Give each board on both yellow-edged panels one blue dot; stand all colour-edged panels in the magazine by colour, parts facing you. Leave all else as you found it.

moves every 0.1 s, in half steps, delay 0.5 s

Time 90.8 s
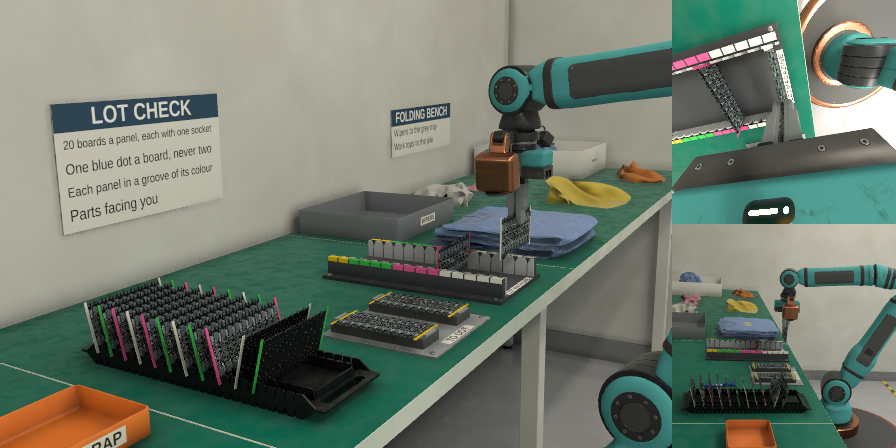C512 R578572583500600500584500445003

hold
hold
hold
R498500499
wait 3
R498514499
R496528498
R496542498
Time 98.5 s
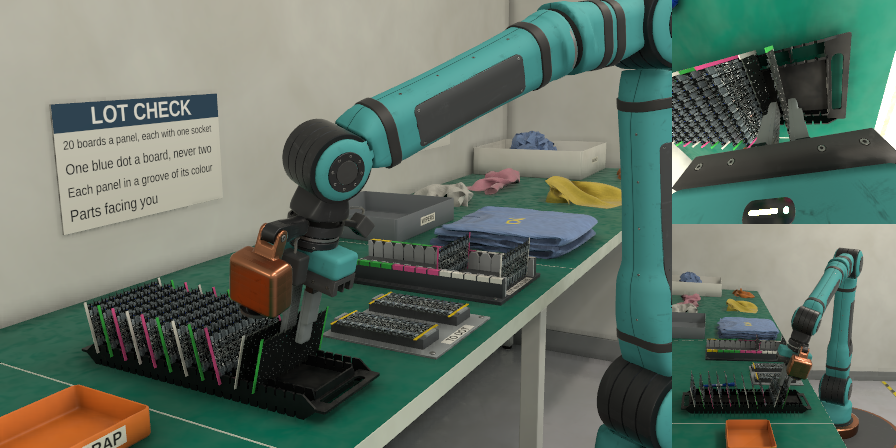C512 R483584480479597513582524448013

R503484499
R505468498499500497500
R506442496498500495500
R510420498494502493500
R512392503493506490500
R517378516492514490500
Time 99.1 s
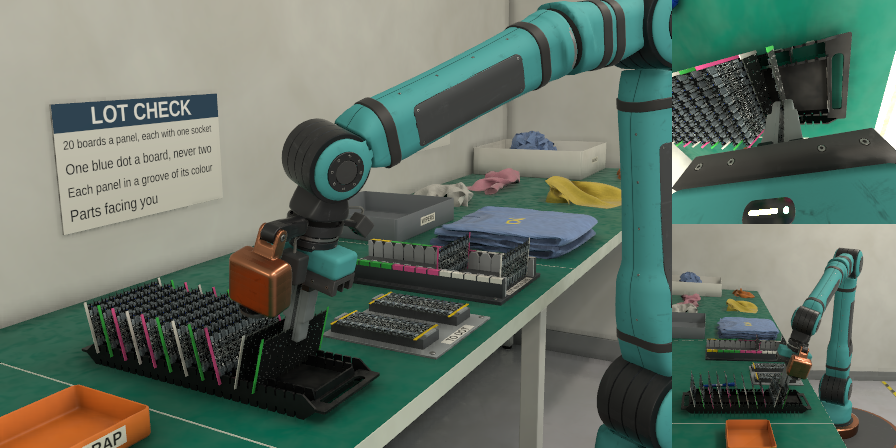C512 R483584480479597513582524448003

R526388545491532491500
R534414575490552493500
R541448599490568498500
R543474614493576501500
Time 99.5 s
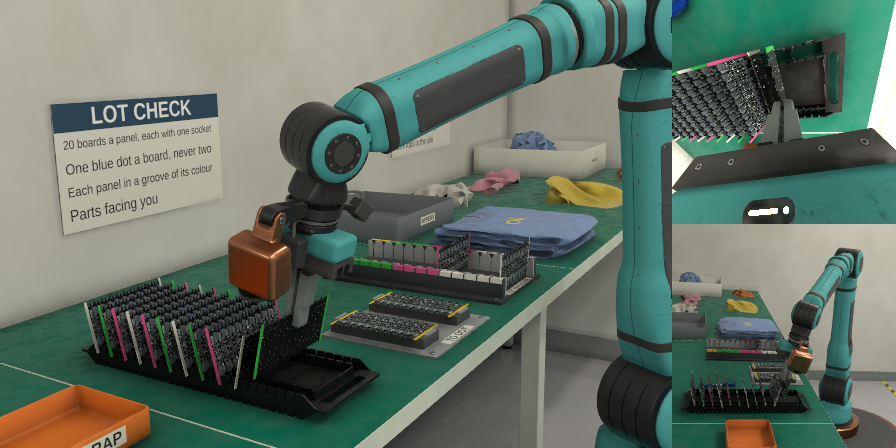C512 R484577479481598512582522448003

R543490618495578502500
R544496621495580502500
R544498621495580502500
R544498621495580502500
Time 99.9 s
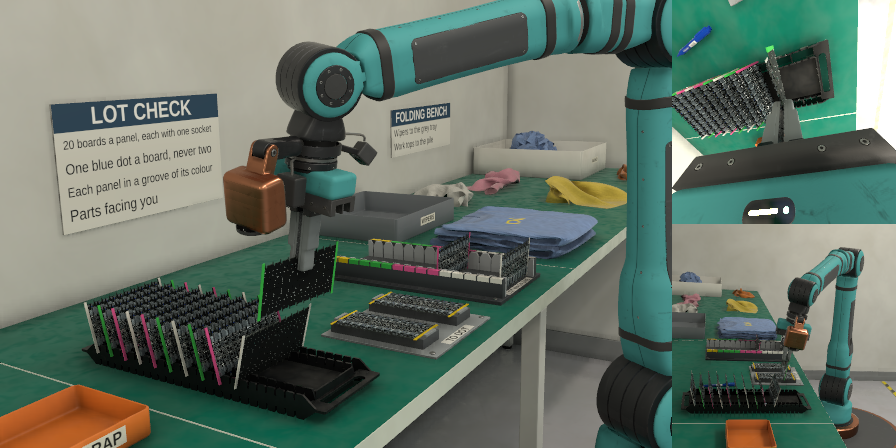C512 R487559486488599508572514433003

R544498621495580502500
R544498621495580502500
R544498621495580502500
R545498619495580502500
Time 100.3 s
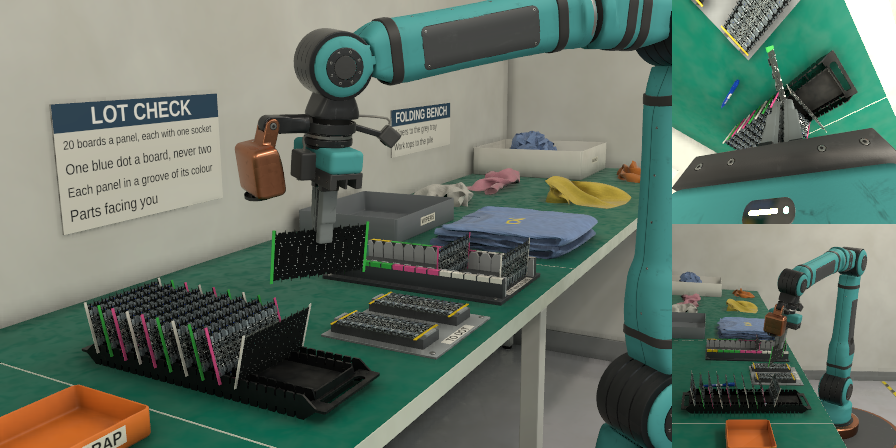C512 R493557502491599509543512410003

R545498619495580502500
R545498619497580503500
R543498620497582501500
R543498620497582501500
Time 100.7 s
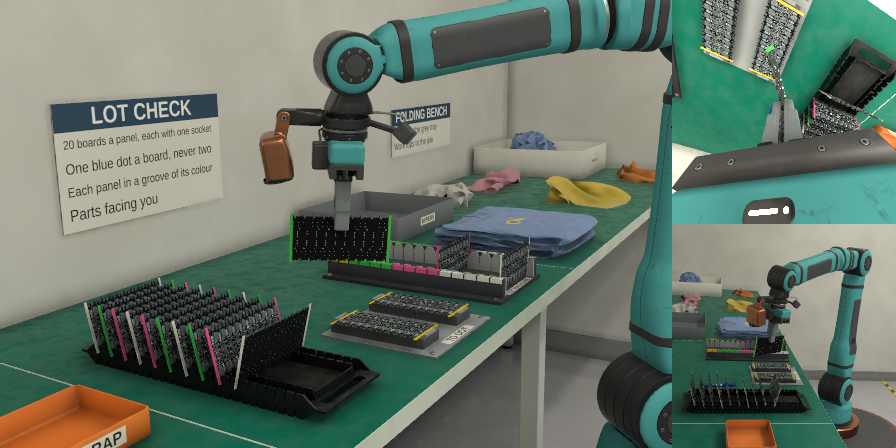C512 R500557521494599508501508400003

R543498620497580501500
R543498620497580501500
R544496621497580501500
R544498621497580501500
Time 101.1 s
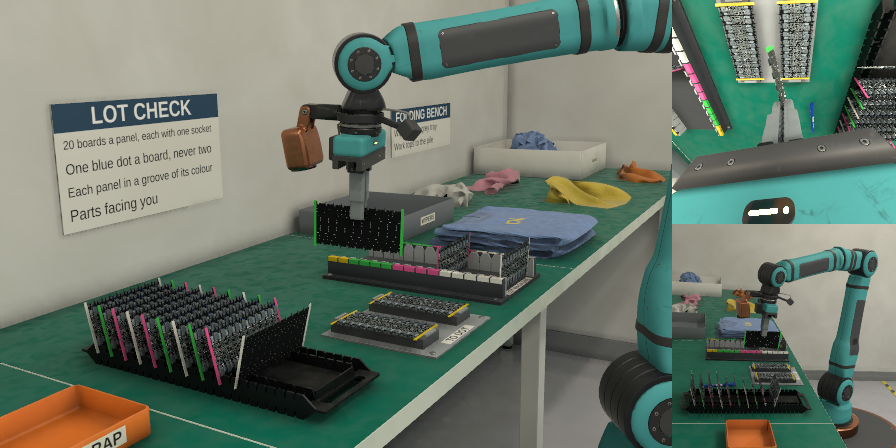C512 R507557542496600506454504411003

R543498620497580501500
R543498620497580501500
R543498620498580499500
R542498622498582499500
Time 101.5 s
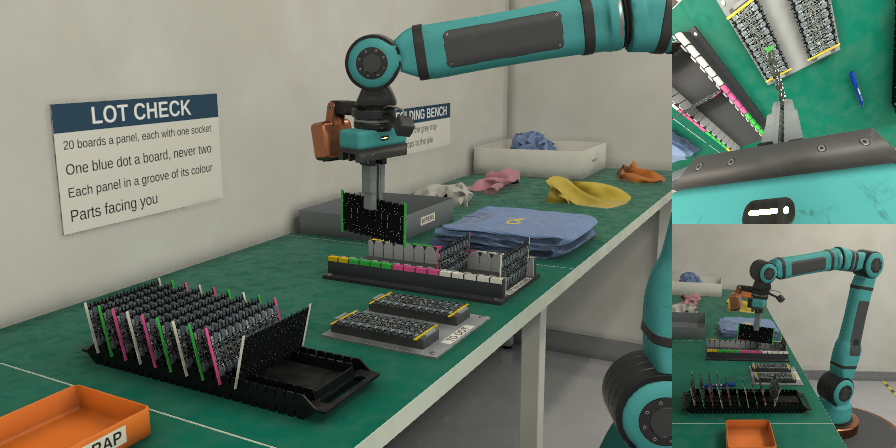C512 R514557561498600505420501439003

R542498622498582499500
R542500622498580499500
R541508619497578501500
R540522612497574501500
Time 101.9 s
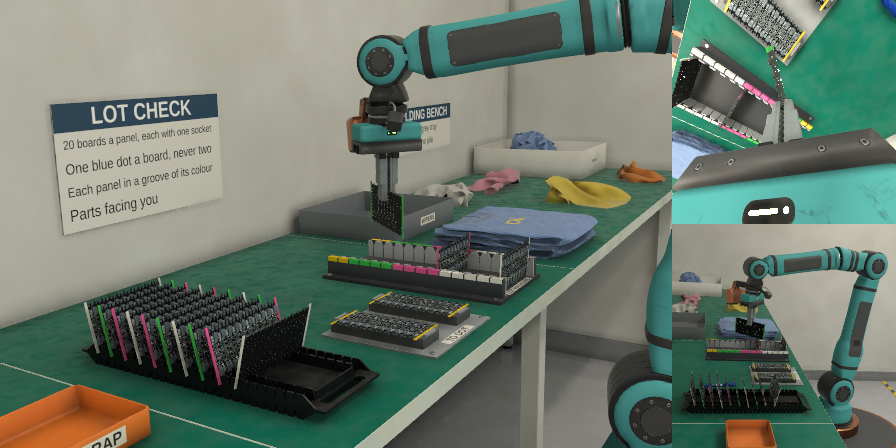C512 R521557579499600503402500479003

R530552590500560500500
R522580563500544500500
R513592534
R506586516
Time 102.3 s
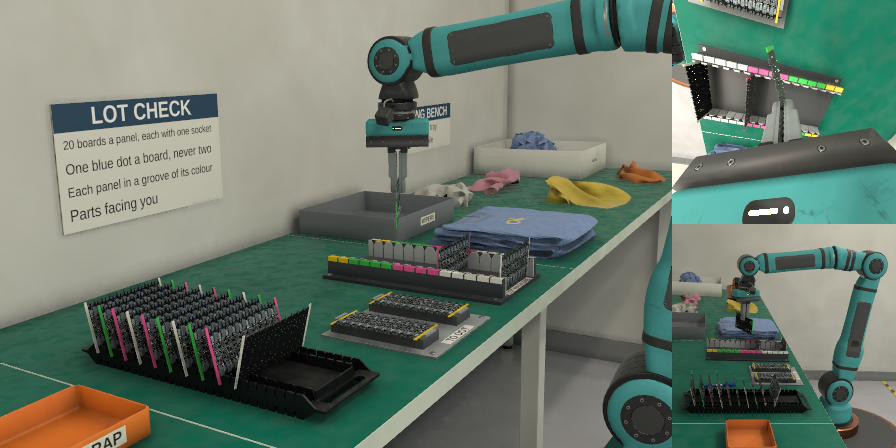C512 R527557598500600501403500522003

R502558505
R502530501
hold
hold
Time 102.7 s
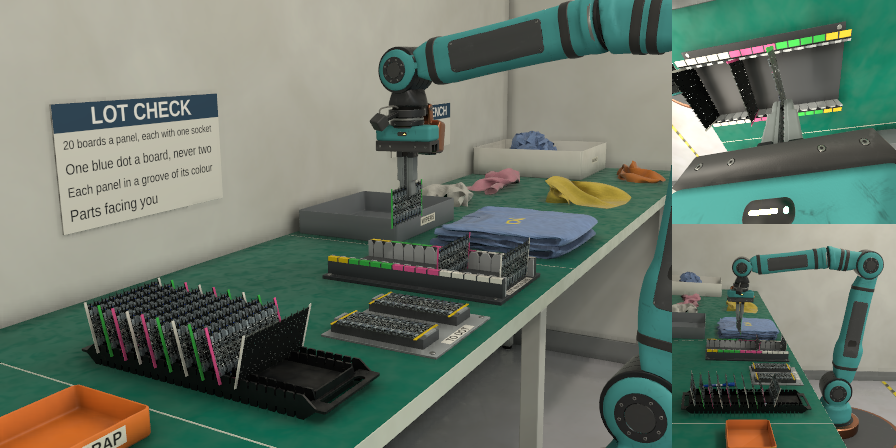C512 R532563611500600499414500550003

hold
hold
hold
hold
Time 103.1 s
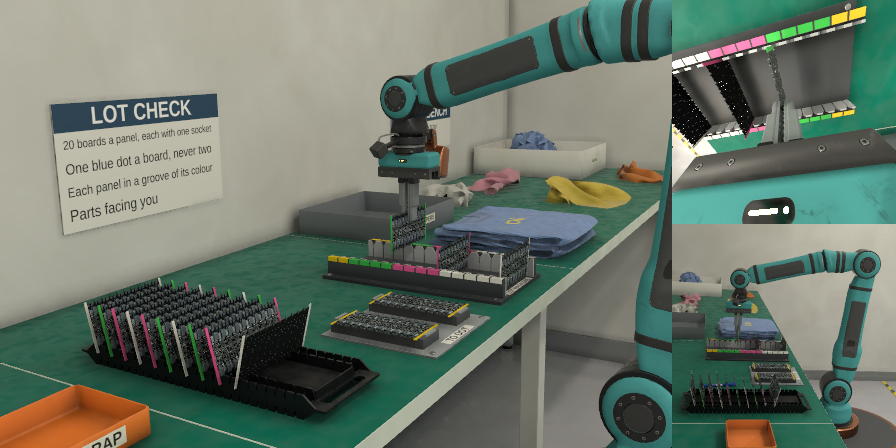C512 R532574613500600500416500554003

hold
R501498498
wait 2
R499514497
R497528497502502501500
R497542497
R497546497
R498548499
R501548498
R501536498
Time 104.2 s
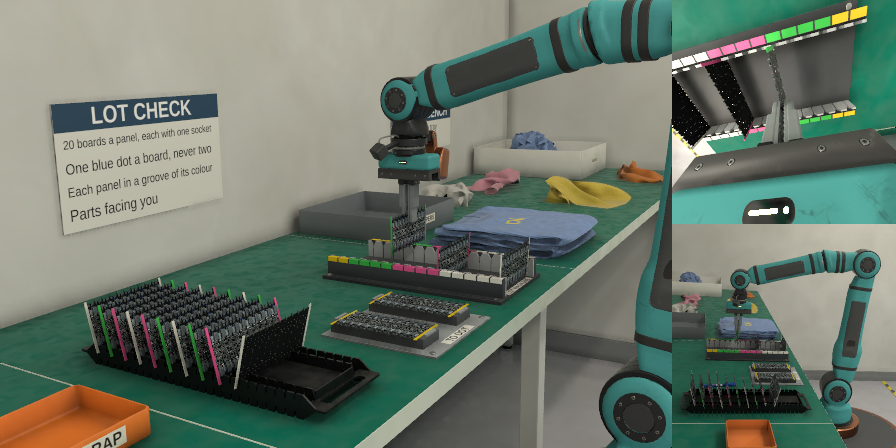C512 R532575613500600500416500554003

hold
hold
hold
R501500498500500500510
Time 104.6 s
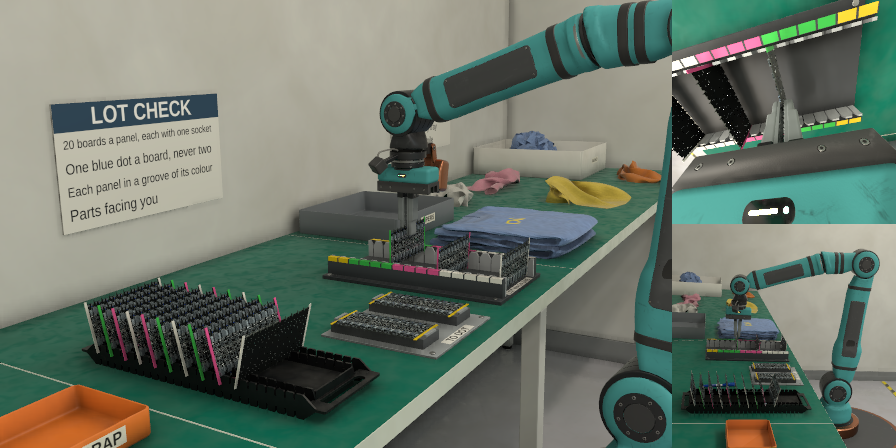C512 R532583613500600501416499555003

hold
hold
hold
R503492499
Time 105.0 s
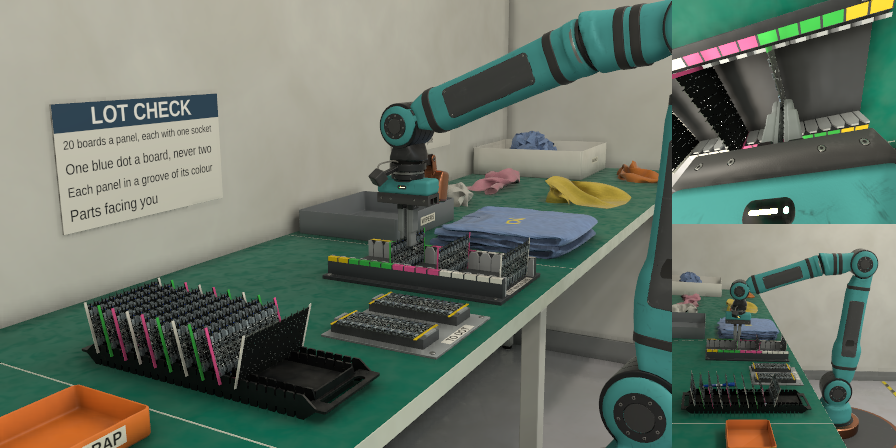C512 R532586613499600501416499555003

R501468498
R501440494
R491414472
R479408444501498503500
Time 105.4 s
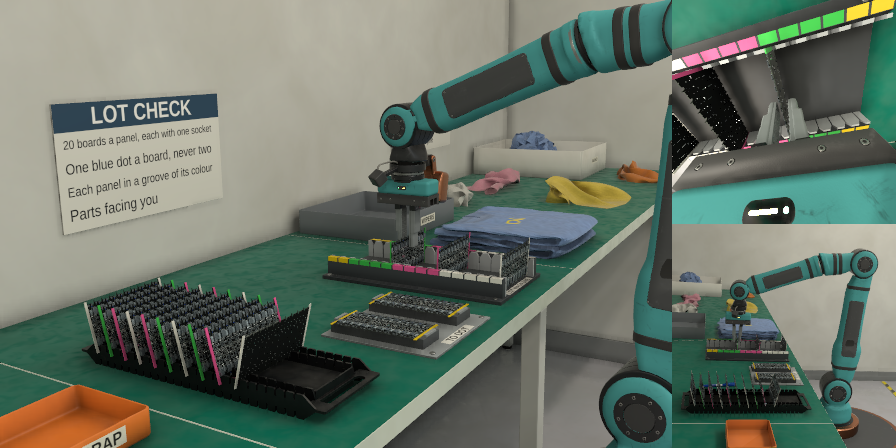C512 R531587613499600501416499555013

R464428409503498503500
R456456384504500506500
R451480366504500506500
R449492361503500508500
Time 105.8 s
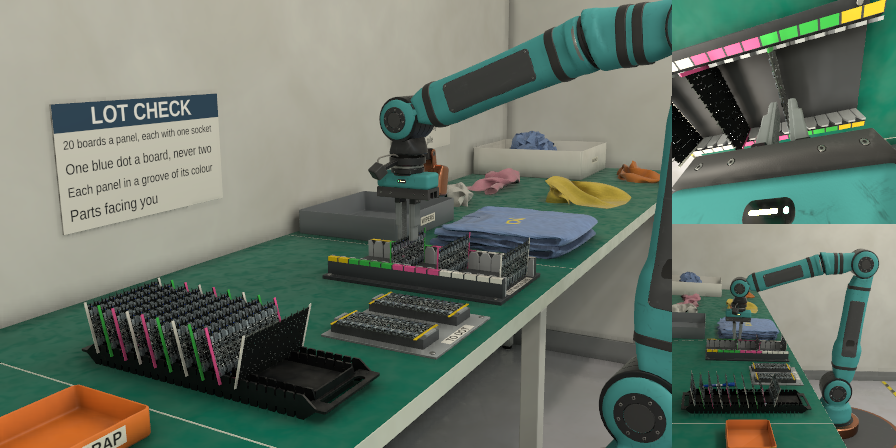C512 R531580612499600501416499555013

R448496358
R448498358501500507500
R446498357503500508500
R446498357503500508500
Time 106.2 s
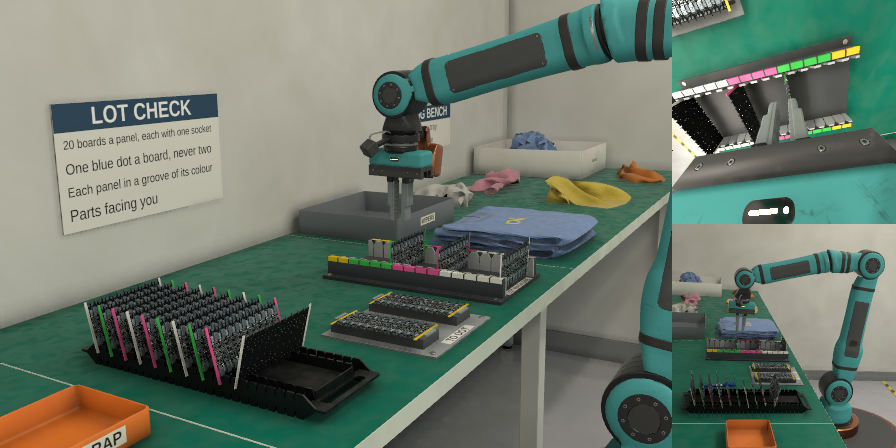C512 R526571599498600502416497554013

R446498357503498508500
R446498357501498507500
R447498360501498507500
R446498357501500507500
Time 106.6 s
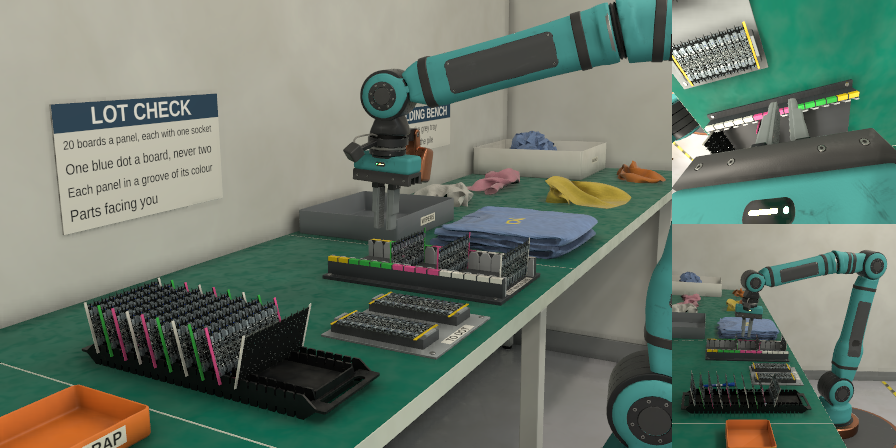C512 R516571575494600505416492554013

R446498357503500508500
R446498357503500508500
R446498357503500508500
R446498357501500507500
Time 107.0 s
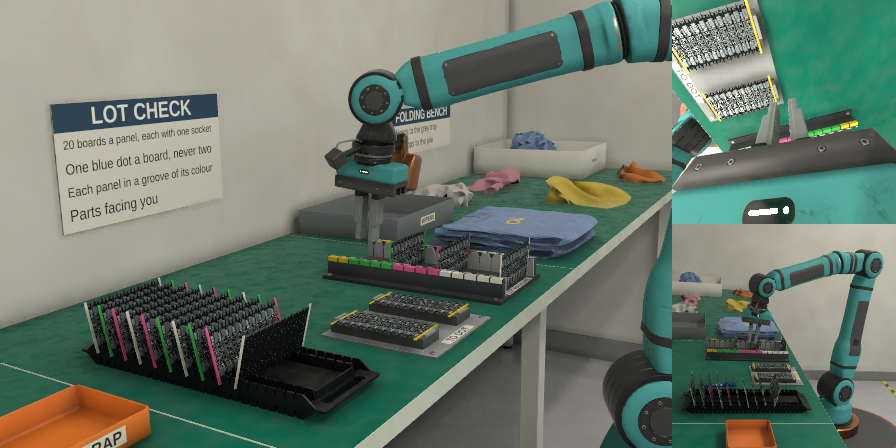C512 R507570553490599507416488554013

R446498357501500507500
R448498358501498507500
R448498358504498506500
R448498358504498506500
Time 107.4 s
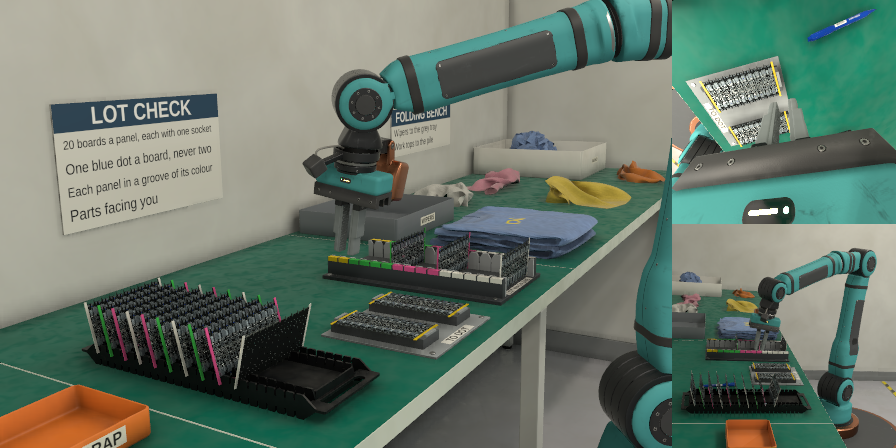C512 R499570531487599509417484553013

R447500360504500506500
R449504365501500507500
R459514387
R469524414500500504500
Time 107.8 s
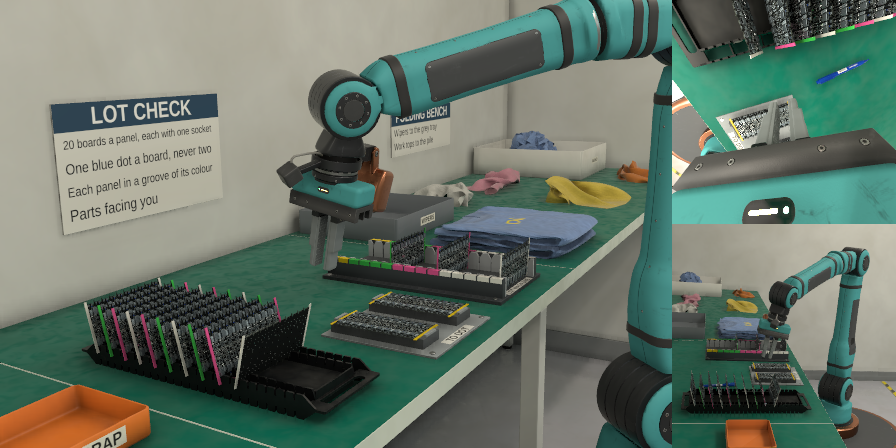C512 R491570512484598511417481553013

R482520448
R492514474
hold
hold
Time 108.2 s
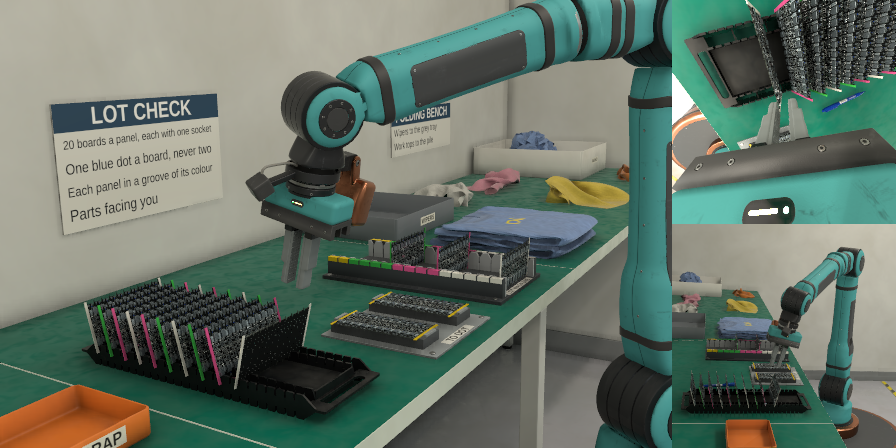C512 R482570491481597513418477552013

hold
hold
hold
hold
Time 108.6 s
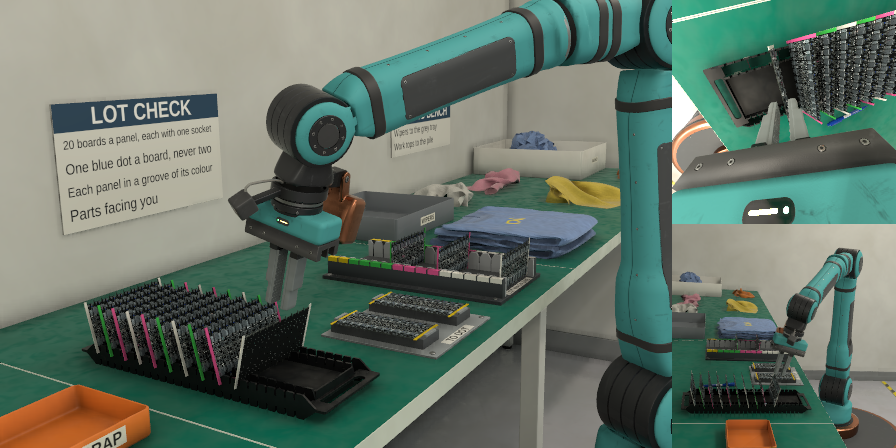C512 R479573482480597513418476552013

hold
hold
R504496502
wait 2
R500518504
R495540506
R492556507
R490558507
R493540506
R498522504
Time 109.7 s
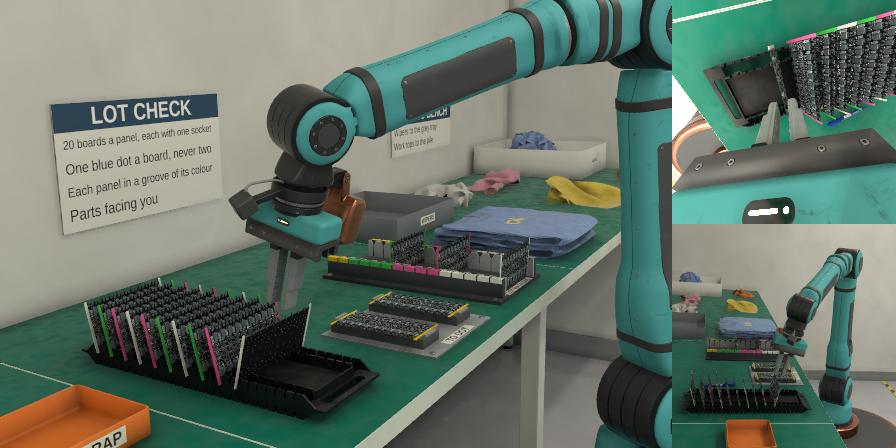C512 R479573482480597513418476552013

hold
hold
hold
R503496499499498502486
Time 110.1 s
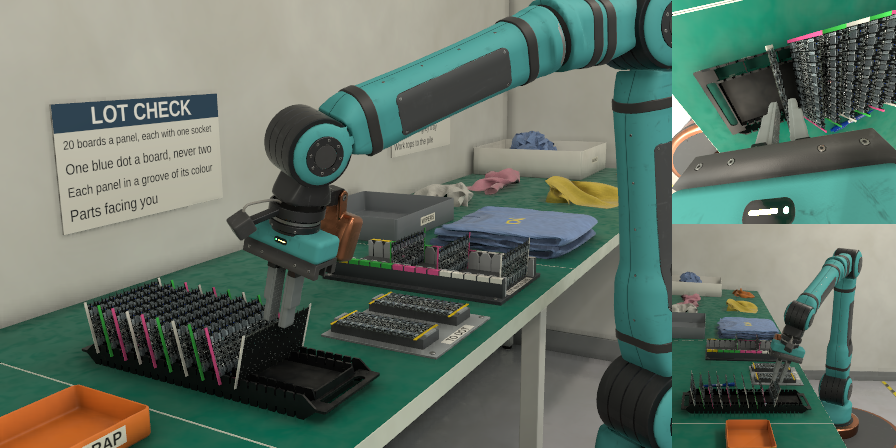C512 R477582483480597513418476552013

hold
hold
R502496501500500500500
hold
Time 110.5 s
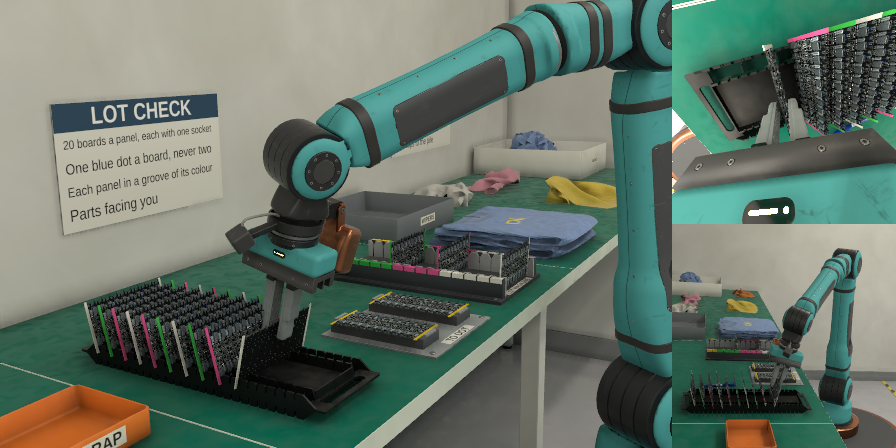C512 R477584484480597513418476552013

R503484499
R503466497499500497500
R506440496498500495500
R512416499495498491500
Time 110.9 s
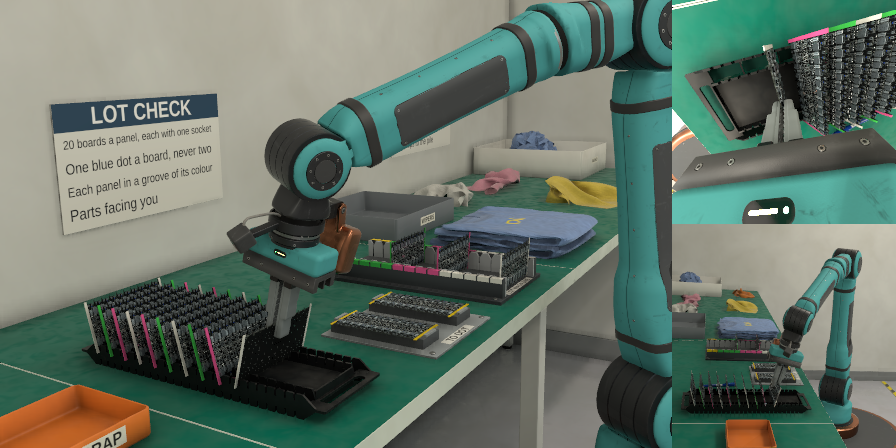C512 R477584484479597513418475552003

R522396510495488487500
R537386525496476485500
R557406550498456484500
R574436570503438484500
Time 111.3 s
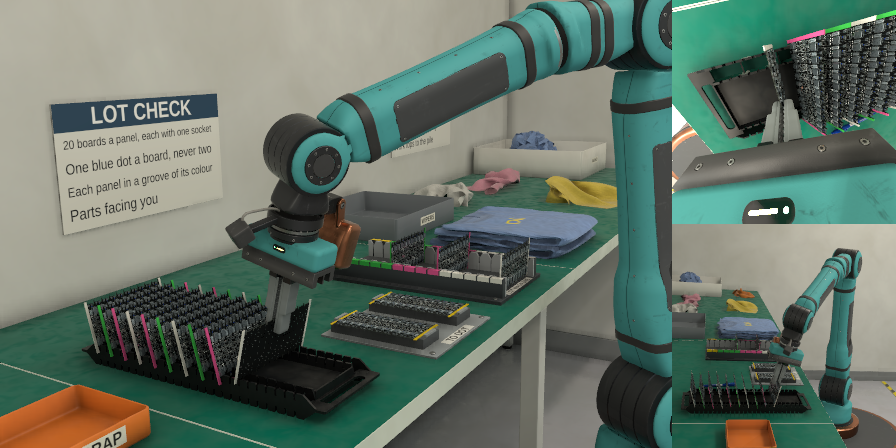C512 R477580483480597512418477552003

R583468588507426485500
R587486594508420488500
R586494596509420489500
R588496597509420489500
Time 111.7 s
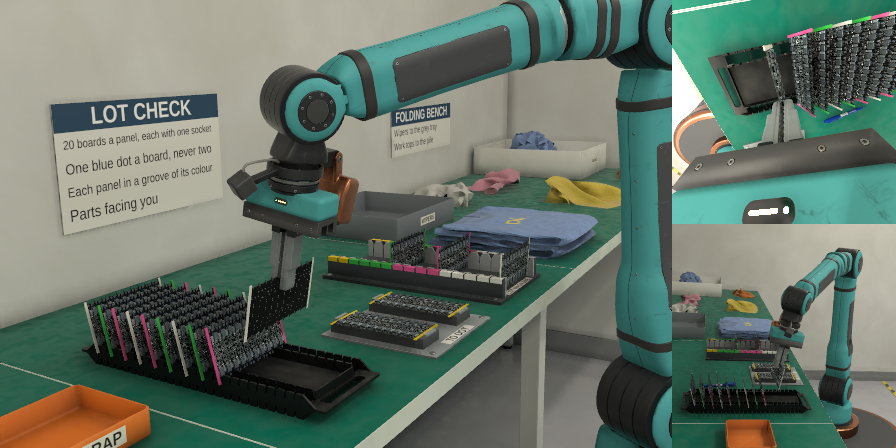C512 R482564486486599508412484544003

R589496595509420489500
R588498597508418488500
R586496596507418490500
R586498596504418491500
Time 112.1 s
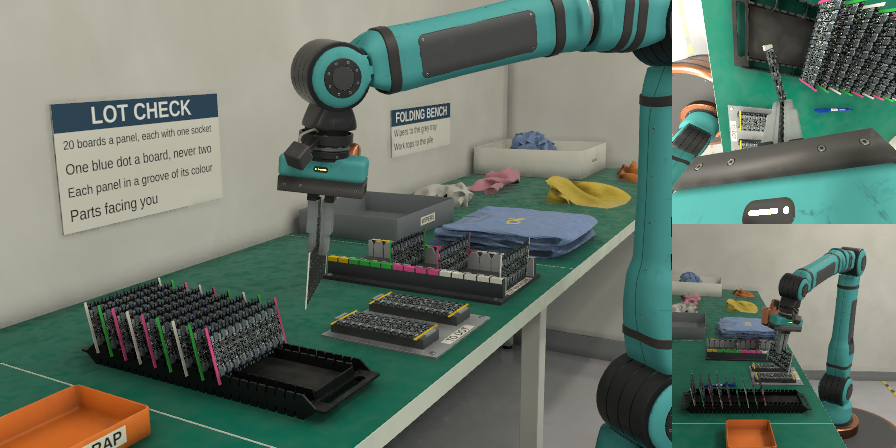C512 R494560500490599507401490504003

R586498596504418491500
R589498595503418493500
R587496594503418493500
R587496594501418492500
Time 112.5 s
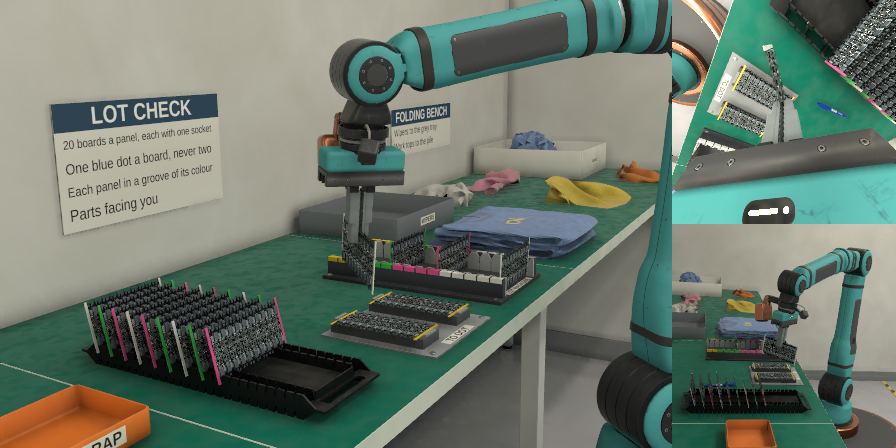C512 R506560513493600507406496466003

R587496594502418490500
R586498596502418490500
R586498596501418492500
R586498596501418494500
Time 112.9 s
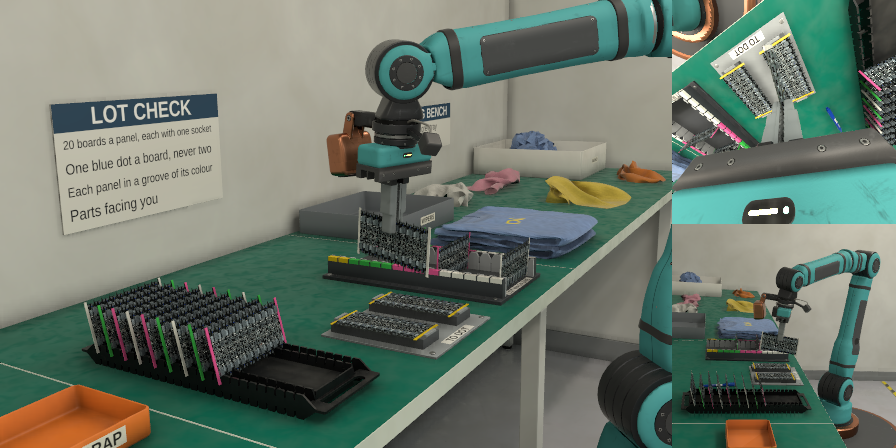C512 R521560530495600506434501425003

R585498593501418494500
R585498593500418496500
R585498593500418496500
R584498595499418497500
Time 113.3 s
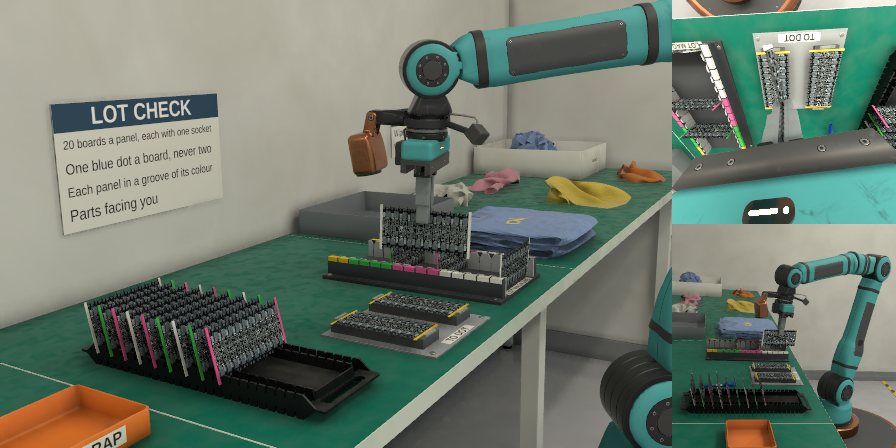C512 R535560545497600505472504404003

R584498595499418497500
R584496595499418497500
R583500594500418496500
R582506592500420496500
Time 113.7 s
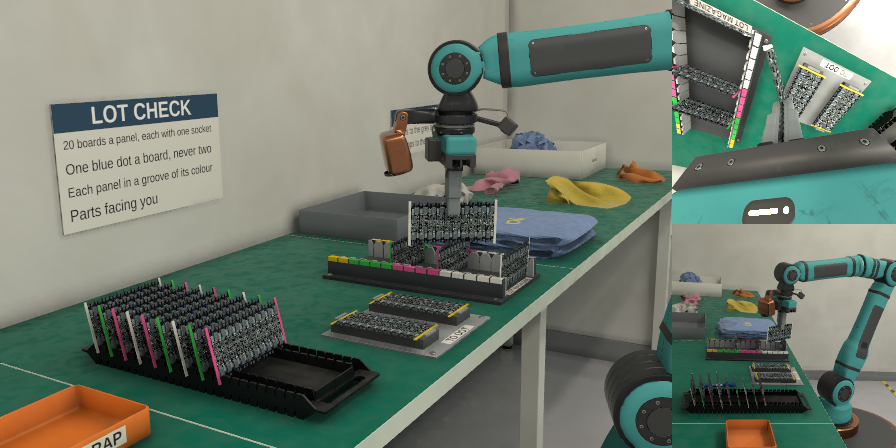C512 R548560560498600503517503401003

R571534582500428496500
R559560568501442498500
R539580546501462498500
R522580525
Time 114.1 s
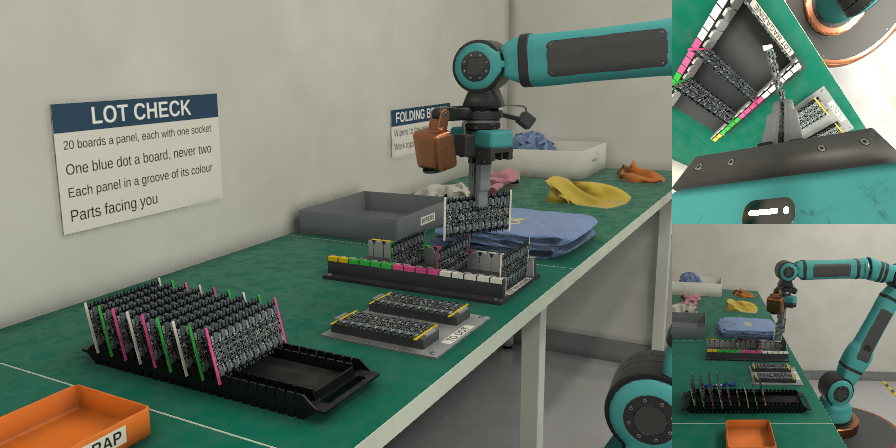C512 R561560574498600500557501418003

R508556510
R501530503
R501510498500498500500
hold
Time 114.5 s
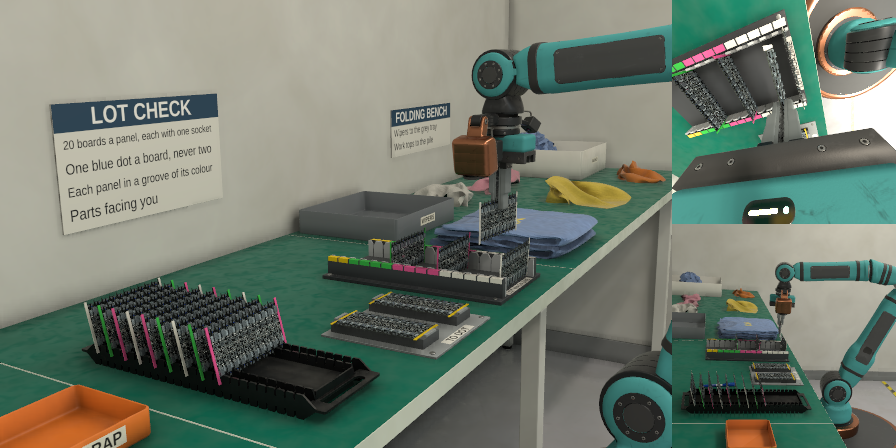C512 R572567586499600499582500442003

hold
hold
hold
hold
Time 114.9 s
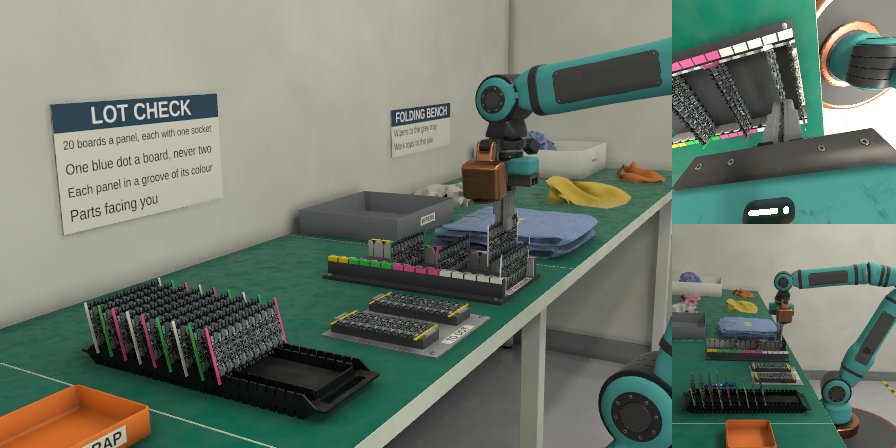C512 R572575587500600500584500445003

hold
R498500499
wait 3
R500498500
hold
hold
R498514499
